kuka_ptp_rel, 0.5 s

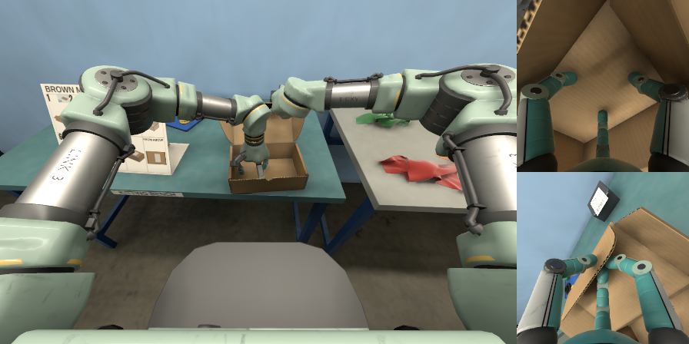R joints 105 24 -106 97 -160 74 67, 709 -77 193, 86 7 -50, -50 -4 -86, 10, tips 0 -18 145, 10 5 144, -9 5 144. L joints 103 8 -116 82 -96 81 123, 532 12 20, 0 0 -100, 19 98 0, 82, tips 0 49 147, 43 -25 146, -42 -24 147. Torso joints 256. Base. Head 0 47. Camera 106 0 491, 68 0 -74, 0 -100 0

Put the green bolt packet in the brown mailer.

R: PTP_REL {A1 8.35, A2 -1.43, A3 3.32, A4 -6.43, A5 23.85, A6 6.32, A7 -17.73}
R: GRIP(45.6)
R: SET_thumb({thumb_x 0.0, thumb_y -2.4, thumb_z 0.2})
R: SET_index({index_x 1.6, index_y 0.4, index_z 0.1})
R: SET_middle({middle_x -1.8, middle_y 0.5, middle_z -0.1})
L: PTP_REL {A1 0.41, A2 0.02, A3 0.15, A4 0.22, A5 0.16, A6 0.29, A7 0.01}
L: GRIP(89.5)
L: SET_index({index_x -4.1, index_y 1.5, index_z 0.8})
